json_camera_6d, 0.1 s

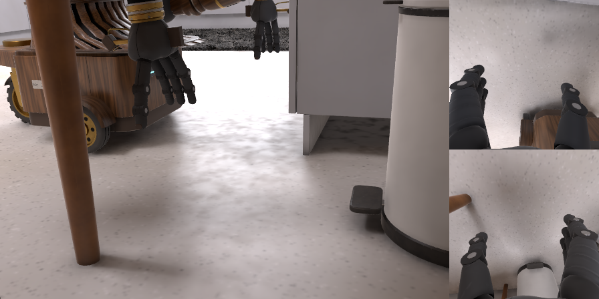R -108 -74 807, 13 94 32, 35 -35 87, 126, tips 0 -75 145, 23 74 147, 0 74 147, -23 74 147. L 118 -297 1394, 4 94 33, -34 32 -89, 126, tips 0 76 145, 23 -74 147, 0 -74 147, -23 -74 147. Camera 380, -4 -94 -33
{"right": {"position": [-0.108, -0.074, 0.807], "rotation": [-0.930, -0.002, 0.368, 0.345, -0.348, 0.871], "gripper": 0.126, "thumb": [0.000, -0.075, 0.145], "index": [0.023, 0.074, 0.147], "middle": [0.000, 0.074, 0.147], "ring": [-0.023, 0.074, 0.147]}, "left": {"position": [0.118, -0.297, 1.394], "rotation": [0.941, 0.075, -0.331, -0.337, 0.321, -0.885], "gripper": 0.126, "thumb": [0.000, 0.076, 0.145], "index": [0.023, -0.074, 0.147], "middle": [0.000, -0.074, 0.147], "ring": [-0.023, -0.074, 0.147]}}

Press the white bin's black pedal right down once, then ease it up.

{"right": {"position": [-0.063, -0.069, 0.809], "rotation": [-0.918, 0.066, 0.391, 0.341, -0.371, 0.864], "gripper": 0.126, "thumb": [0.000, -0.075, 0.145], "index": [0.023, 0.074, 0.147], "middle": [0.000, 0.074, 0.147], "ring": [-0.023, 0.074, 0.147]}, "left": {"position": [0.118, -0.297, 1.394], "rotation": [0.941, 0.075, -0.331, -0.337, 0.321, -0.885], "gripper": 0.126, "thumb": [0.000, 0.076, 0.145], "index": [0.023, -0.074, 0.147], "middle": [0.000, -0.074, 0.147], "ring": [-0.023, -0.074, 0.147]}}
